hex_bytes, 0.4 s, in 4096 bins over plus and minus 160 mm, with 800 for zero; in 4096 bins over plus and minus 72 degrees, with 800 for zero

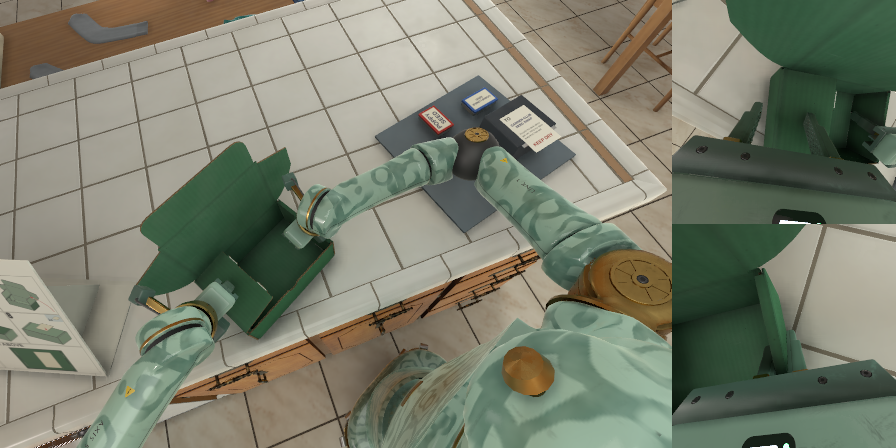R -113 704 321, -31 91 27, 65 0 76, 9. L -256 625 142, -16 88 45, 71 -22 67, 59. Base. Camera 1648, -5 91 42, 100 5 0

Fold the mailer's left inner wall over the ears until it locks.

800800800800800800ECF78C8559518707FC7FC80F800800800
